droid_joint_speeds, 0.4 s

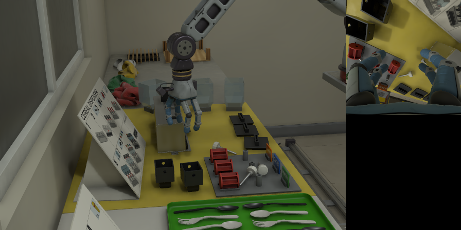R joints -11 54 82 -1 43 72, 866 122 154, 1 0 -100, 49 -87 1, 74, tips 18 -45 147, 18 45 146, -18 45 147, -18 -45 147. Torso joints 517. Base. Camera 973 1463 649, -5 -94 -33, -100 7 -4

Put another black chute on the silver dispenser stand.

[-0.38, 0.18, -0.27, 0.00, 0.08, 1.07, 0.41, 0.000, 0.000, 0.000, 0.000, 0.000, 0.000, 0.000, 0.000, 0.000, 0.000, 0.000, 0.000, 0.000, 0.000, 0.000, 0.000]
